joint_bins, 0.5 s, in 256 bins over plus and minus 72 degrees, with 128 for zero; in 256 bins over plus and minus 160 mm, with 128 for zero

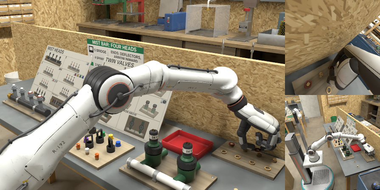R joints 5 48 55 -52 60 46, 870 -155 34, 4 -4 -100, 64 -77 5, 4, tips 25 48 154, 25 84 156, 9 62 98, -14 58 87, -31 57 79. Torso joints 352. Base. Camera -16 -604 581, 59 73 -35, 77 -63 0

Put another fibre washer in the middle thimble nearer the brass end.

119 97 170 124 118 142 5 128 128 128 128 128 128 128 128 127 128 128 128 128 128 128 128 128 128 128
